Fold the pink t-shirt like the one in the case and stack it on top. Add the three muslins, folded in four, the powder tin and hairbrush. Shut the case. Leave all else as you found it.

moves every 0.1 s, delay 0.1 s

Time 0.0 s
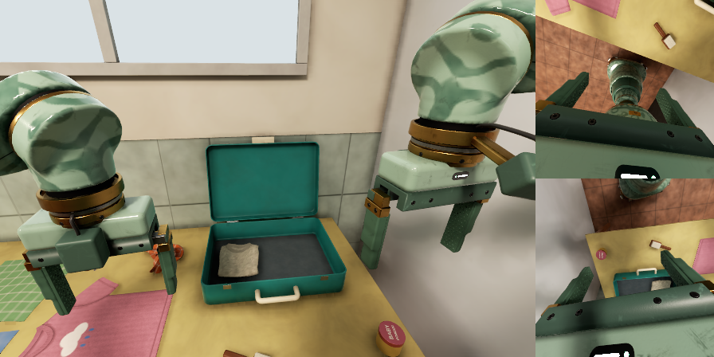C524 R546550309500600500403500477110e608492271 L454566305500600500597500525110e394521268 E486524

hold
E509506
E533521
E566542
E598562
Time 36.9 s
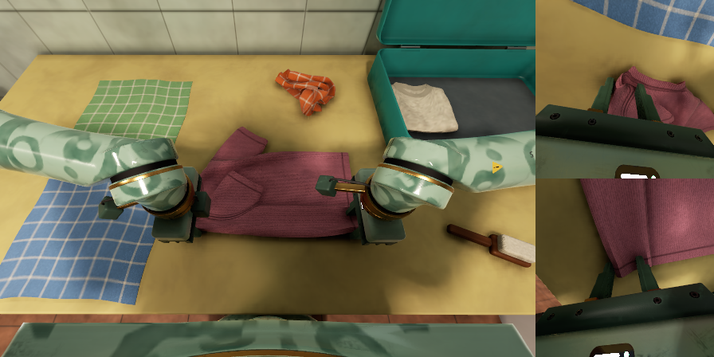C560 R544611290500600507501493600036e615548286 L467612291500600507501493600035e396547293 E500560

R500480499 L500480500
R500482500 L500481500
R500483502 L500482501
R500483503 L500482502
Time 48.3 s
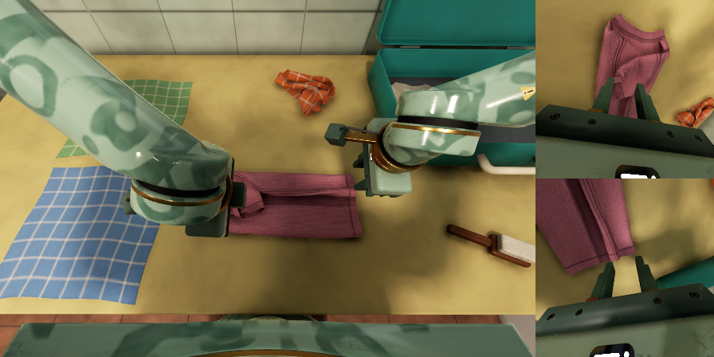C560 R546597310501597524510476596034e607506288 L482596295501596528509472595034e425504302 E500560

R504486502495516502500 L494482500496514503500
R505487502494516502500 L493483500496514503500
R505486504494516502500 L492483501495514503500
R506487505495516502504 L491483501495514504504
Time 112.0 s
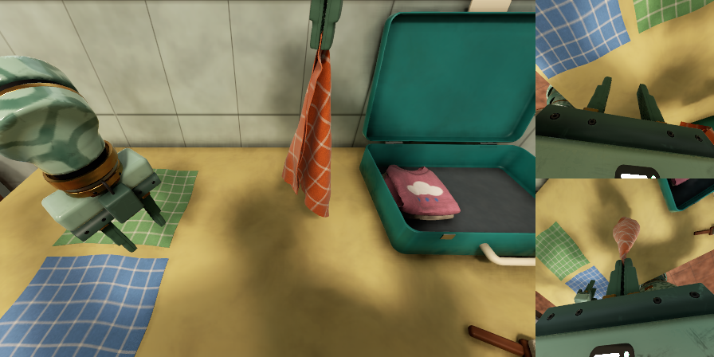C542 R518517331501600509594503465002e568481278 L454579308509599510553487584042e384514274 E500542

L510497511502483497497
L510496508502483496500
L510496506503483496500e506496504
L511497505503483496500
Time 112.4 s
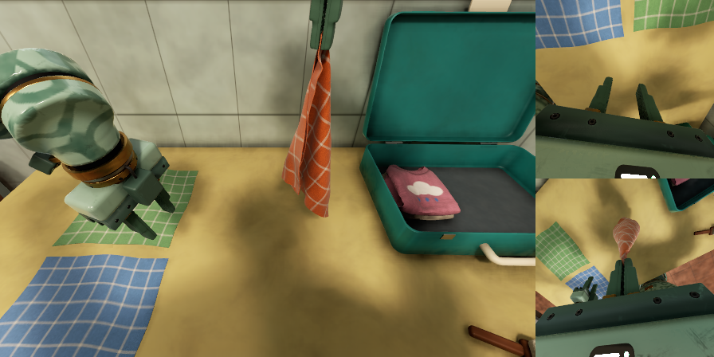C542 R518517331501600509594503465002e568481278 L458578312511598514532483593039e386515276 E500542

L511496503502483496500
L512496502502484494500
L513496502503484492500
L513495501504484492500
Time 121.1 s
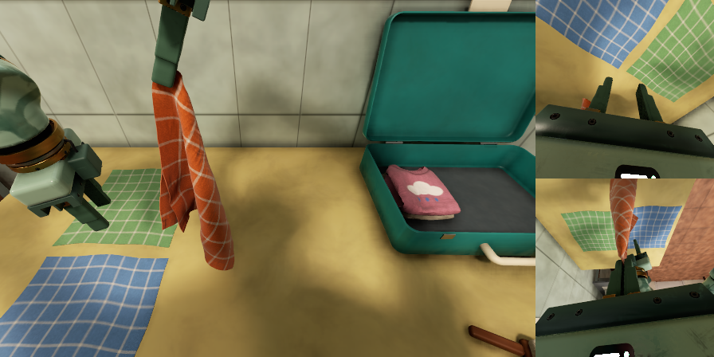C542 R473522317454589502511508401002e562488285 L433576314504600509463493593039e376513262 E500542

R480503489496510504500 L479503505493503504500
R488502493497506503500 L487501503496502503500
R496500497499502501500
hold
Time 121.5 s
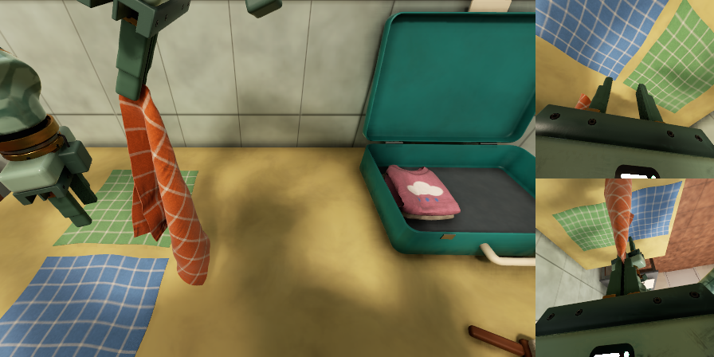C542 R465523313450587503499502400002e559488285 L426577316500600500467500594039e377515263 E500542

hold
hold
R502501500
R507505499
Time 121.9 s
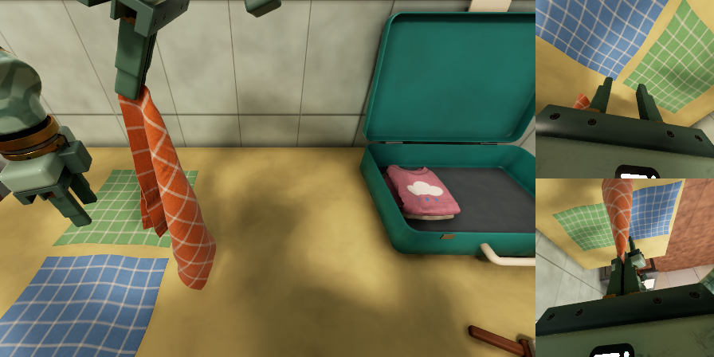C542 R466523313450587503499503400002e559488285 L426577316500600500467500594039e377515263 E500542

R513510499500501500500
R516512498
R517512498
R516512499
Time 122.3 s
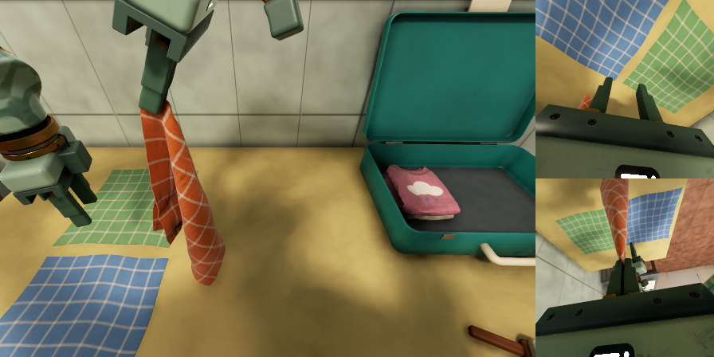C542 R472528313450587503498503400002e567489286 L426577316500600500467500594039e377515263 E500542

R515512498
R515512498
R515512498
R515512498
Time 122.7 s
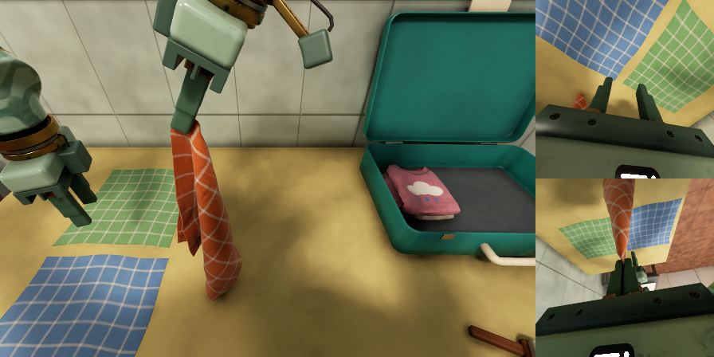C542 R478533312450587503498503400002e572491286 L426577316500600500467500594039e377515263 E500542

R516512498500500499500
R515513499
R515513498
R515513498
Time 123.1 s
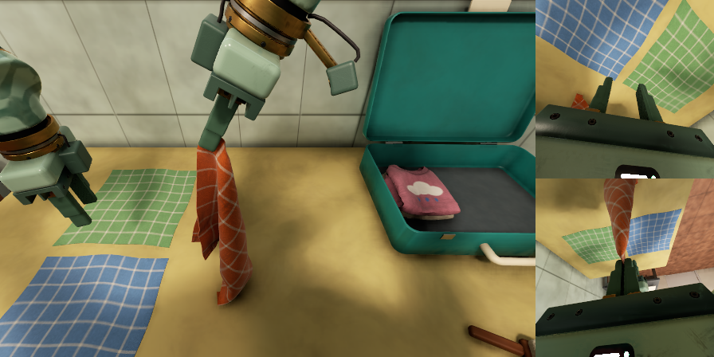C542 R485540312451587504498503400002e581493286 L426577316500600500467500594039e377515263 E500542

R515513498499500499500
R515512498
R515512499500500499500
R515513499
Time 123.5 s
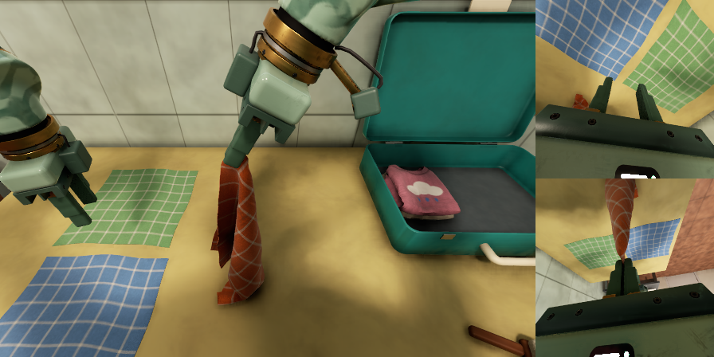C542 R492546312452587503498503400002e587496286 L426577316500600500467500594039e377515263 E500542

R515513498
R515513498
R514513498500500499500
R514513498
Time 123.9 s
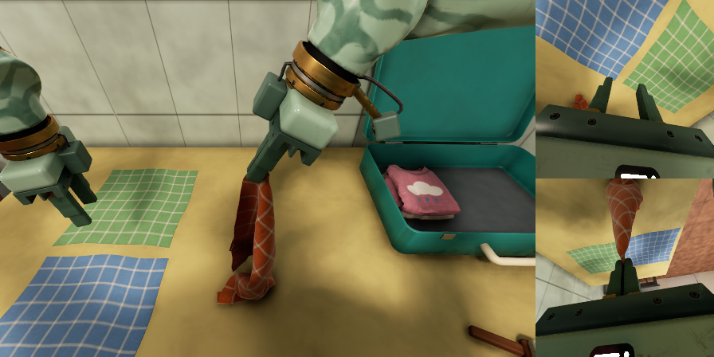C542 R499552311452588503498503400002e593499285 L426577316500600500467500594039e377515263 E500542

R514513499
R515513499
R515513498500500499500
R514513498
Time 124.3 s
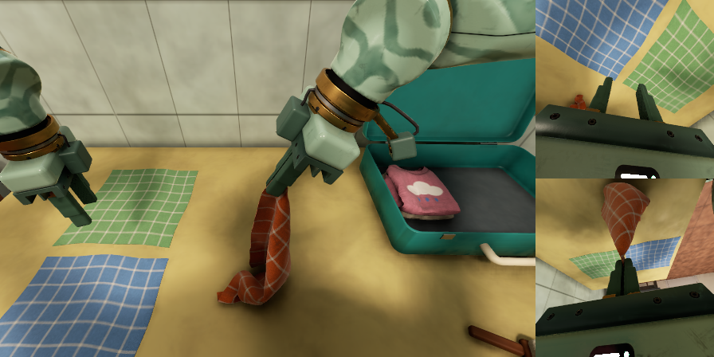C542 R505558311453588503498503400002e598502284 L426577316500600500467500594039e377515263 E500542

R513512499
R508507499
hold
R500500499
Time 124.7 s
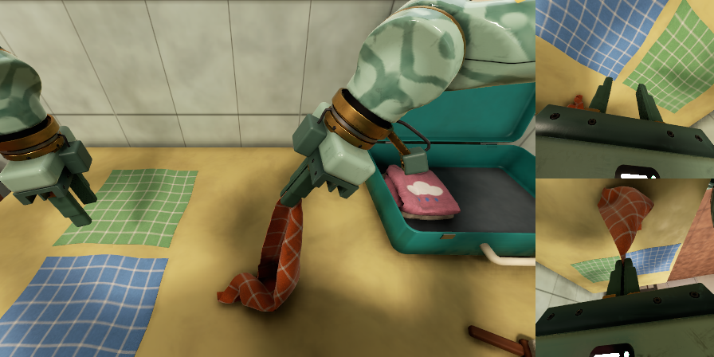C542 R509562310453588503498503400002e601503283 L426577316500600500467500594039e376515263 E500542

hold
hold
hold
hold
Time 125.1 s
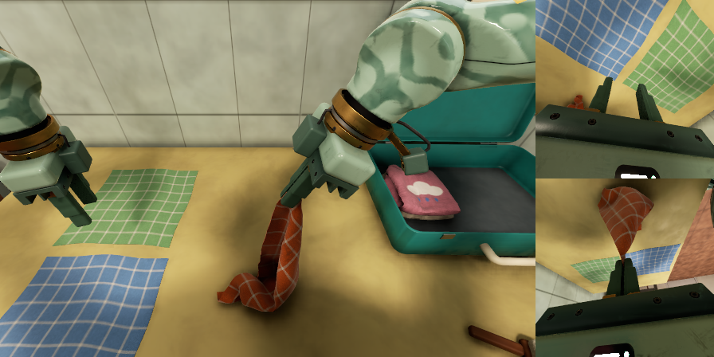C542 R509562310453588503498503400002e601503283 L426577316500600500467500594039e377515263 E500542

hold
hold
hold
hold
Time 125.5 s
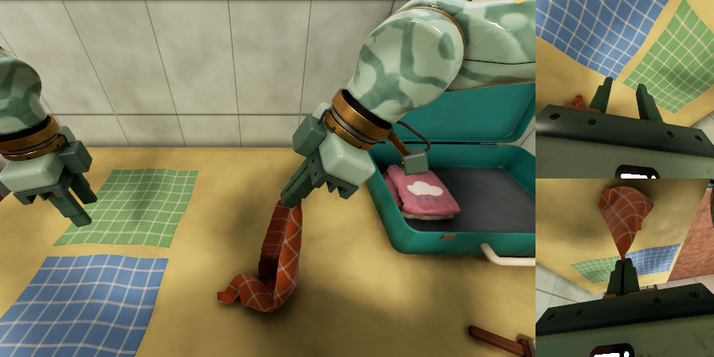C542 R509562310453588503498503400002e601503283 L426577316500600500467500594039e377515263 E500542

hold
hold
hold
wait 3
R505506499500500499500
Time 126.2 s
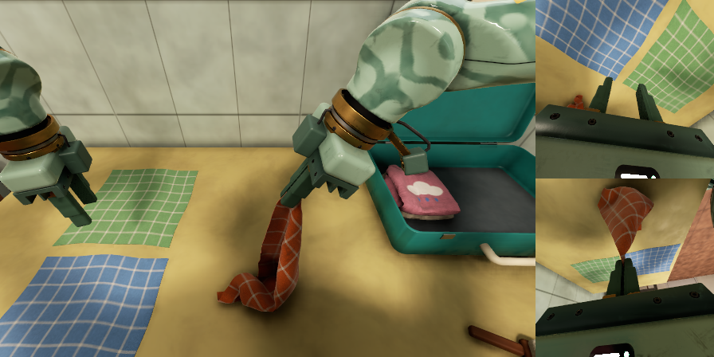C542 R509562310453588503498503400002e601503283 L426577316500600500467500594039e377515263 E500542

R510512499500500498500
R513515499500500498500
R513515498500500498500
R512515498500500498500
